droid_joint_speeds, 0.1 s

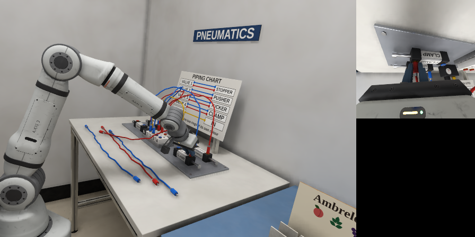R joints 49 12 108 48 32 -71, 507 -383 886, 66 -16 -74, 23 97 0, 13. Torso joints 253. Base. Camera -343 -658 1240, 90 37 -24, 40 -91 11

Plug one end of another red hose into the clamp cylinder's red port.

[0.00, 0.00, 0.00, 0.00, 0.00, 0.00, 0.74, 0.000, 0.000, 0.000, 0.00]
